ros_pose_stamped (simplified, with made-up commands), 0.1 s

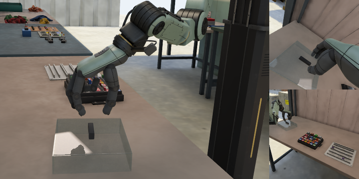R 690 395 962, 4 -1 -100, 98 -19 4, 44, tips 20 22 149, 31 84 150, 8 85 150, -13 49 79. Base. Camera 926 1188 1269, -38 -88 -29, -92 38 6
pose: {position: {x: 0.6904, y: 0.3947, z: 0.9620}, orientation: {x: 0.772, y: 0.636, z: 0.011, w: 0.018}}
gripper: {position: 0.0437}
thumb: {thumb_x: 0.0196, thumb_y: 0.0216, thumb_z: 0.1488}
index: {index_x: 0.0305, index_y: 0.0836, index_z: 0.1498}
middle: {middle_x: 0.0079, middle_y: 0.0852, middle_z: 0.1497}
ring: {ring_x: -0.0134, ring_y: 0.0489, ring_z: 0.0793}
base: {forward: 0.0000, left: 0.0000, turn_left: 0.000}

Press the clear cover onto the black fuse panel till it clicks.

pose: {position: {x: 0.6986, y: 0.4063, z: 0.9569}, orientation: {x: 0.781, y: 0.625, z: 0.012, w: 0.016}}
gripper: {position: 0.0321}
thumb: {thumb_x: 0.0196, thumb_y: 0.0290, thumb_z: 0.1488}
index: {index_x: 0.0305, index_y: 0.0801, index_z: 0.1493}
middle: {middle_x: 0.0079, middle_y: 0.0812, middle_z: 0.1492}
ring: {ring_x: -0.0134, ring_y: 0.0487, ring_z: 0.0787}
base: {forward: -0.0001, left: 0.0000, turn_left: 0.000}
